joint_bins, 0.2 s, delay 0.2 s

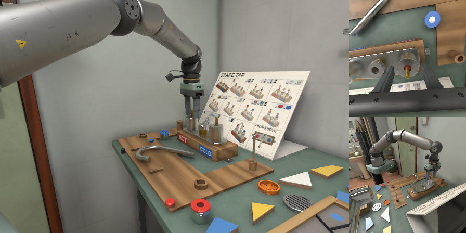R joints -2 59 3 48 -3 72 36, 740 36 116, 0 1 -100, 53 85 1, 55. Torso joints 462. Base. Camera 76 -345 285, 80 56 -23, 56 -82 -4

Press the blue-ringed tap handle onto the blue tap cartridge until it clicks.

125 113 134 158 131 105 124 128 128 128 128 128
